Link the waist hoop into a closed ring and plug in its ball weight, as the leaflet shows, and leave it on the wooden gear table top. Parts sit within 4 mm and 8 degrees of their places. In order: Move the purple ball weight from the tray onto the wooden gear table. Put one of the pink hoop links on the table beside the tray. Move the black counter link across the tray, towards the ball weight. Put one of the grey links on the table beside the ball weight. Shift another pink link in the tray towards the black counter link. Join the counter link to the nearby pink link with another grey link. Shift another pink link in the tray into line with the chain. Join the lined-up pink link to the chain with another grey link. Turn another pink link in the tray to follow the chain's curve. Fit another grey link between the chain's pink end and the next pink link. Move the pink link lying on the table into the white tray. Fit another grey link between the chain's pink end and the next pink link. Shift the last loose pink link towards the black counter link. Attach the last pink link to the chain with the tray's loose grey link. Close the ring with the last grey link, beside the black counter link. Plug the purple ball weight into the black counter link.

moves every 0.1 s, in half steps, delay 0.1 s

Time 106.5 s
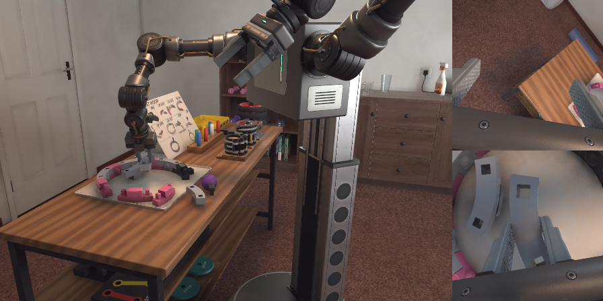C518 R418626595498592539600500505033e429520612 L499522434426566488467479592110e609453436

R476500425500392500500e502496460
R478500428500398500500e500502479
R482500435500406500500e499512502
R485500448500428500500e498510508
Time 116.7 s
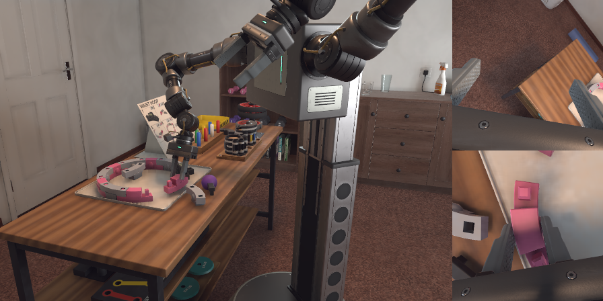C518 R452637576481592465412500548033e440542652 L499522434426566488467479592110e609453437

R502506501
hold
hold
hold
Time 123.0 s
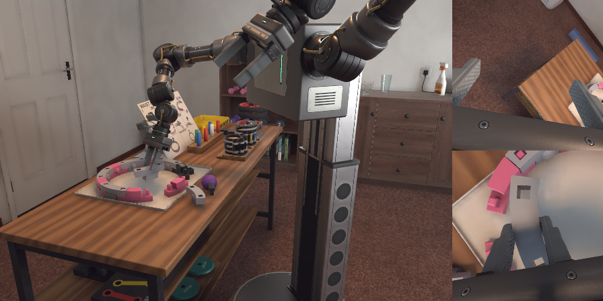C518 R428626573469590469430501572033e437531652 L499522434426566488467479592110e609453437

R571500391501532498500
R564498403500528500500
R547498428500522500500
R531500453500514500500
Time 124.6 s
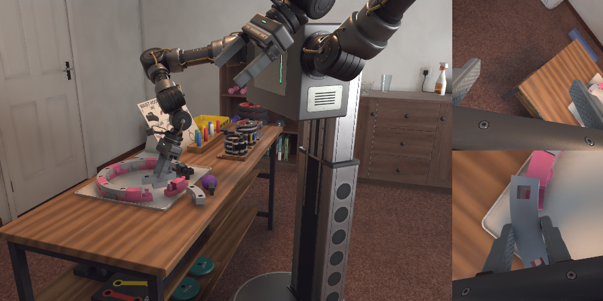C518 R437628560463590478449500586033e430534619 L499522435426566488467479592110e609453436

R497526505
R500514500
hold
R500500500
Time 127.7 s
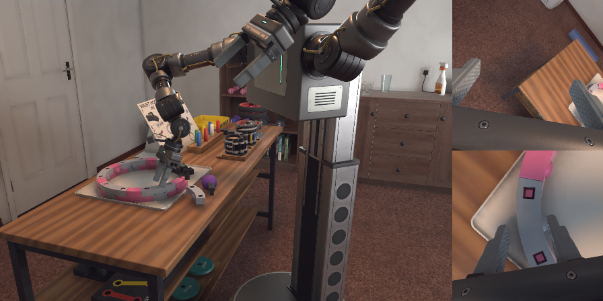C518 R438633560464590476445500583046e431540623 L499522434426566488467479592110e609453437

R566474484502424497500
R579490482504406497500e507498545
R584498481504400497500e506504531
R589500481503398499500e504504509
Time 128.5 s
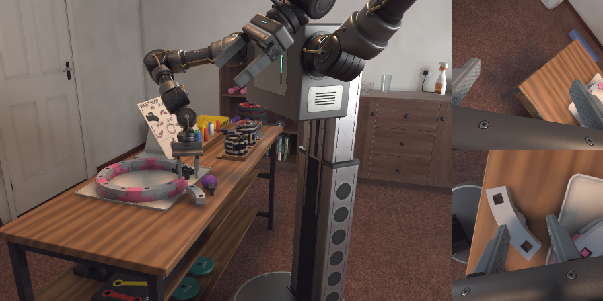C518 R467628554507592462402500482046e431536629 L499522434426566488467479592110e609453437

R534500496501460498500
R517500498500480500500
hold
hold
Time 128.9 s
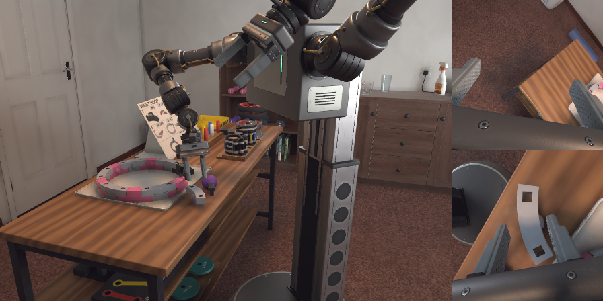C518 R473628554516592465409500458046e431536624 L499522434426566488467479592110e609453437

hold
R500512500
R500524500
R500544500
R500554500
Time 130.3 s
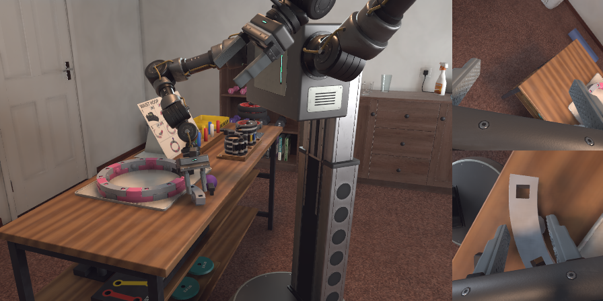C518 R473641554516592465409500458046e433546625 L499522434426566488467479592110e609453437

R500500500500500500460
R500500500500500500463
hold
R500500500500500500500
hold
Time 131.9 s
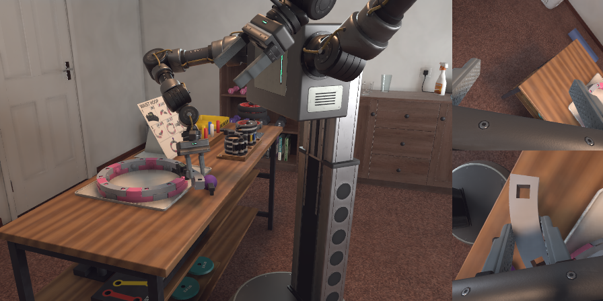C518 R473626560513592464406500465033e432535633 L499522434426566488467479592110e609453437

R489500622500534500500
R484500626500536500500
R488500624500536500500
R498500614500532500500e596502648
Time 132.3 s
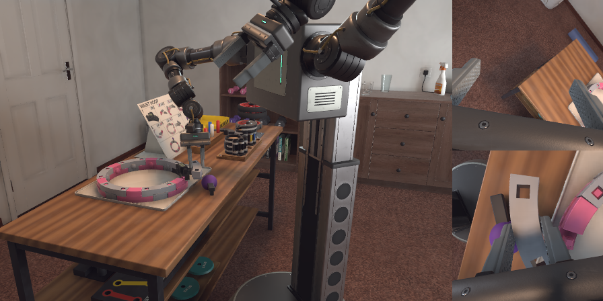C518 R471626581506592462401500484033e439534655 L499522434426566488467479592110e609453437

R509500586500524500500e583502610
R513500555500514500500e559502570
R509500525e529500530
R503500506500502500500
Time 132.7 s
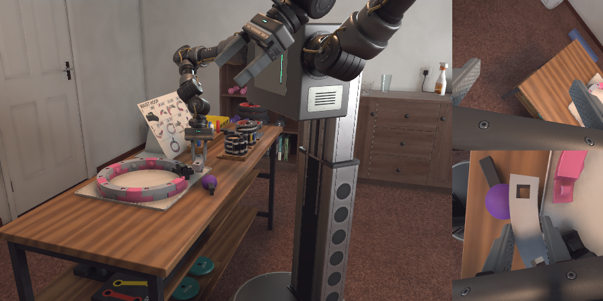C518 R472626597500592461400500499033e454534678 L499522435426566488467479592110e609453437

hold
hold
hold
R484500500
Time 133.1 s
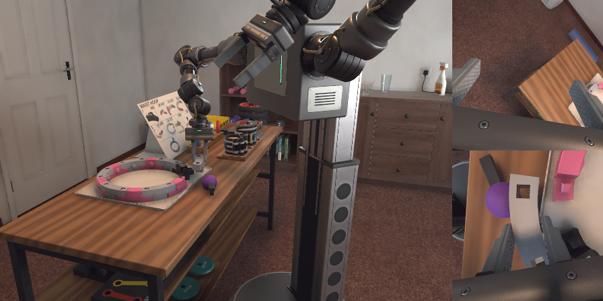C518 R472626597500592461400500499033e456534679 L499522434426566488467479592110e609453437

R465500501
R438502500
R427504500
R436518499
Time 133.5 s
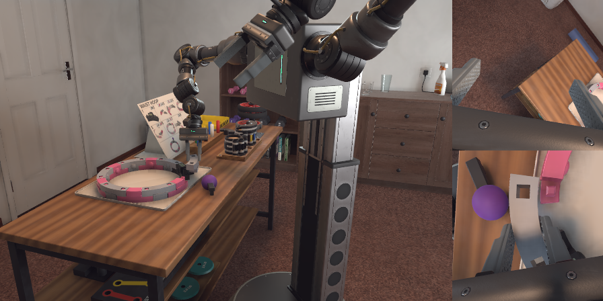C518 R464627597500592461400500499033e455533679 L499522434426566488467479592110e609453437

R460530498500502500500
R484534500
R496526500
R500514500
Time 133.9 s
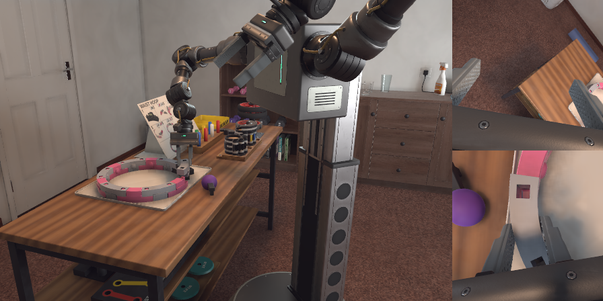C518 R457632597500592461400500500033e454535677 L499522434426566488467479592110e609453437

hold
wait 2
R502502501
R502504501
R502508501
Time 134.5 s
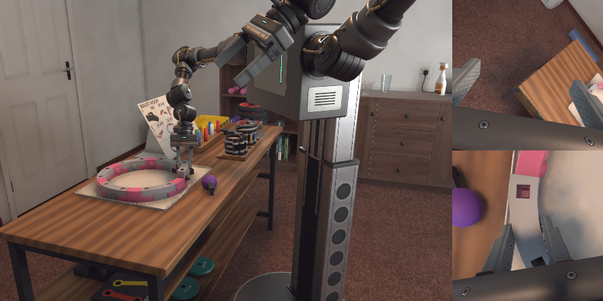C518 R457633597500592461400500500033e454535677 L499522434426566488467479592110e609453437

R500510500
R500510500e494502490
R500510500
R500512500
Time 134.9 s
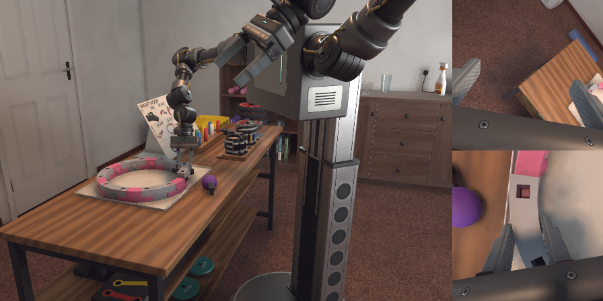C518 R457635597500592461400500500033e453536676 L499522434426566488467479592110e609453437

R502514501
R502512501500498500500
R502512501
R500512500500498500500
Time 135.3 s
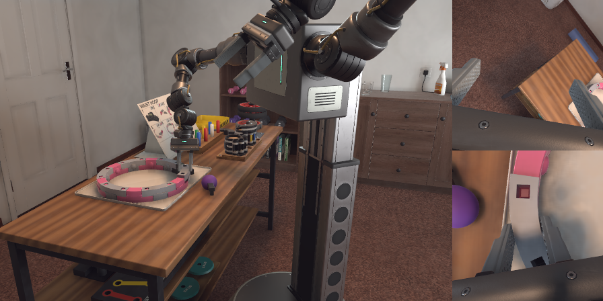C518 R457638597500592461400500499033e453537675 L499522434426566488467479592110e609453437

R500512500
R499508502
hold
R500502500500500500513
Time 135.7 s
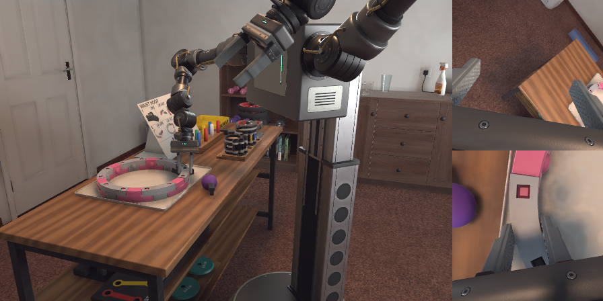C518 R457640597501592461400500499033e453538675 L499522434426566488467479592110e609453437

hold
hold
hold
hold
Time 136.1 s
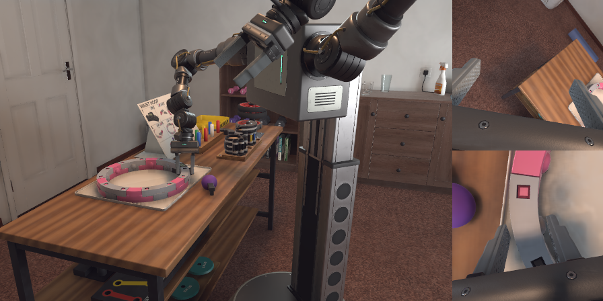C518 R457640597501592461400500499046e453538675 L499522434426566488467479592110e609453437

hold
R502482501
R505466496500498500492
R521452479500496500500
R541454459502492501500
R569466431502488501500
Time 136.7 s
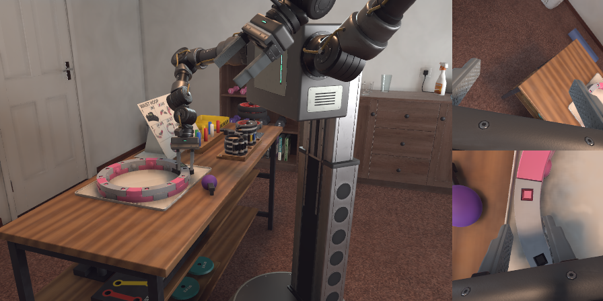C518 R459635596501592461400500498038e453536675 L499522434426566488467479592110e609453437

R588486409503484499500e433532394
R596498398503482499500e423542358
R589500403502482501500e434542344
R570500429500486500500e459532374
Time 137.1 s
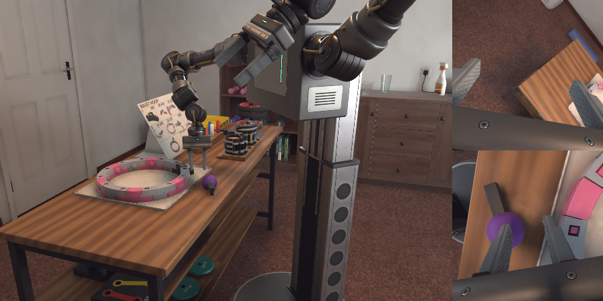C518 R474631580504593463401500488038e442541657 L499522434426566488467479592110e609453437

R552500456500490500500
R528500483
R512500495
hold
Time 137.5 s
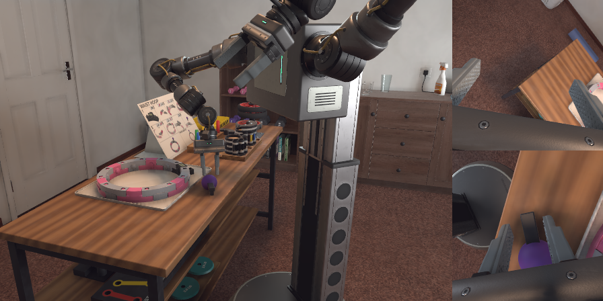C518 R485631570507593464402500481038e436546638 L499522434426566488467479592110e609453437

R500500500
hold
R500504500
R500514500
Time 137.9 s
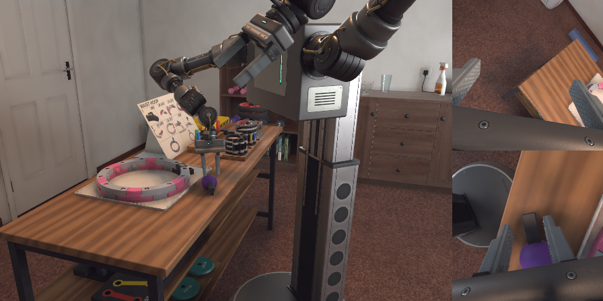C518 R485631570507593464402500481038e436546638 L499522434426566488467479592110e609453437

R500532500
R500552500
R500556500
R500544500
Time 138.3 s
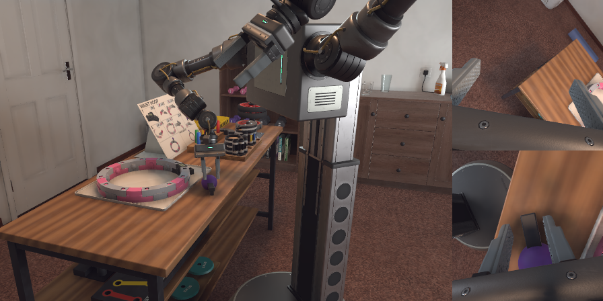C518 R485636570507593464402500481038e438551640 L499522434426566488467479592110e609453437

R500526500
R500514500
hold
hold
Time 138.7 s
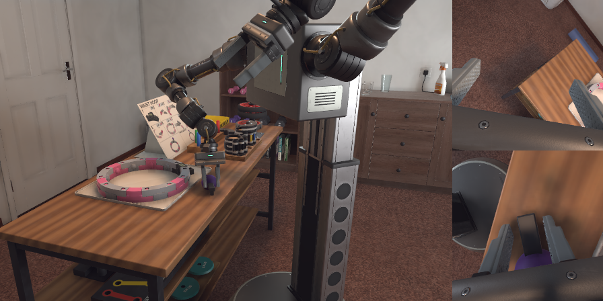C518 R485643570507593464402500481038e441556642 L499522434426566488467479592110e609453437

hold
R500500500500500500462
hold
hold
hold
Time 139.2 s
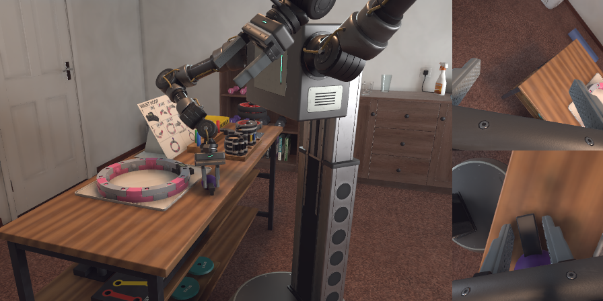C518 R485643570507593464402500481028e441556642 L499522434426566488467479592110e609453437

hold
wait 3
R500486500
R500468500
R500444500
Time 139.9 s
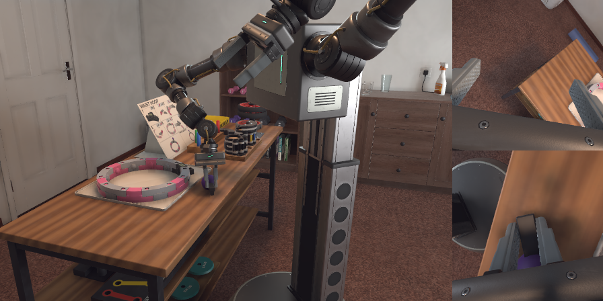C518 R485643570507593464402500481021e441556642 L499522434426566488467479592110e609453437

R496428503500502500500e472438477
R478436511500512500500
R455456523501524498500
R420480554501544498500
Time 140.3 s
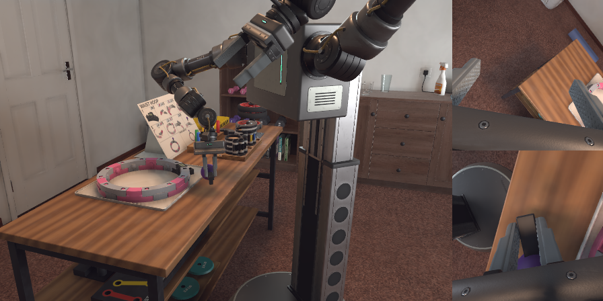C518 R484631570506593463401500484021e436546641 L499522434426566488467479592110e609453437

R393492584500562500500
R389500621502576501500e575460661
R405500644502582501500e596460657
R440498652502584501500e609464646
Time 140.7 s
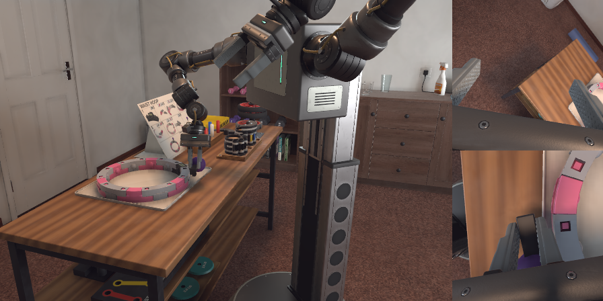C518 R466628585493593464402501521021e445538663 L499522434426566488467479592110e609453437

R470498648502584501500e615472626
R499498628502578501500e600478595
R514500606502570501500e582482567
R518500570500552500500
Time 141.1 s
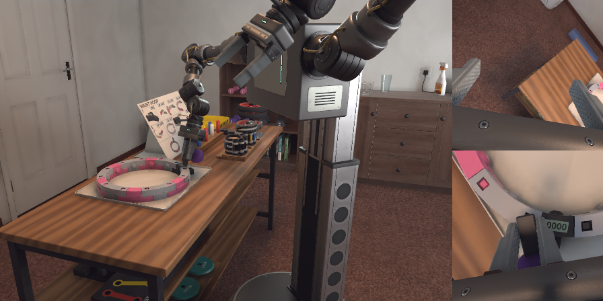C518 R457628613475593473428500569021e466532689 L499522434426566488467479592110e609453437

R515500543500534500500
R508500518500516500500
R504500505501506498500
hold
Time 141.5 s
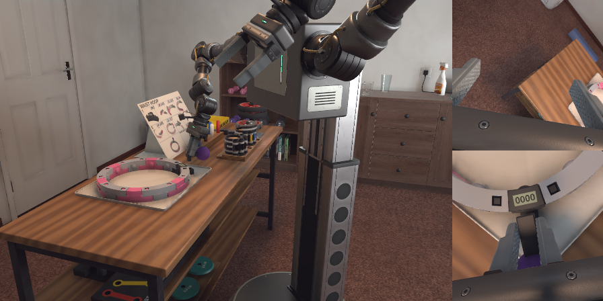C518 R460628623468593481448500586021e474530695 L499522434426566488467479592110e609453437

hold
hold
R502504501
R502512501501500503500
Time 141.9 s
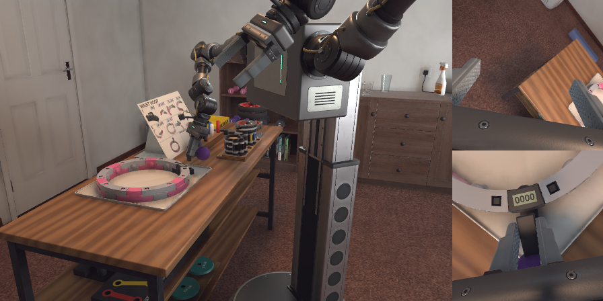C518 R460628623468593481449500586021e473531694 L499522434426566488467479592110e609453437

R502524501
R502530501500500500500
R500528500
R502520501
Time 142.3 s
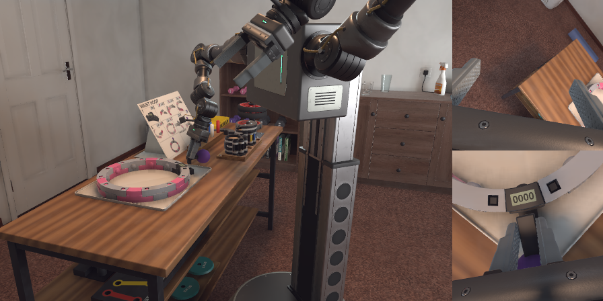C518 R460632623467593481449500586021e472533693 L499522434426566488467479592110e609453437

R502510501
hold
hold
hold
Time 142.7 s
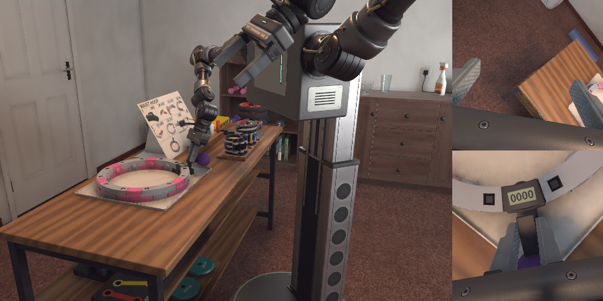C518 R460635623468593481449500586021e472534693 L499522434426566488467479592110e609453437

R500502500
R500506500
R502508501
R502510501
R502510501
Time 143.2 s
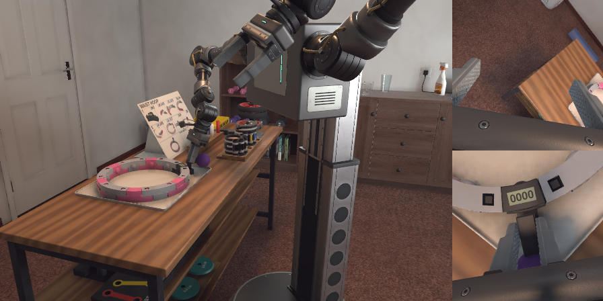C518 R460636623468593481449500586021e471535692 L499522434426566488467479592110e609453437

R501510498
R503510499
R502512501
R500512500
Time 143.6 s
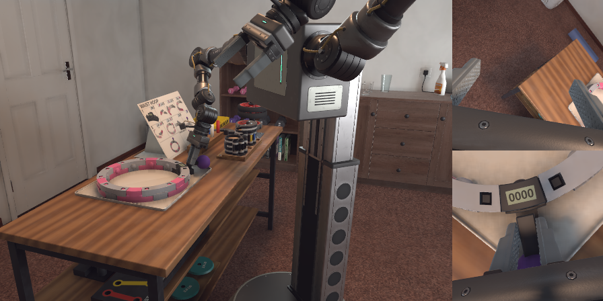C518 R460638623468593481449500586021e471536692 L499522434426566488467479592110e609453437

R500512500
R503510499
R502510501
R502506501
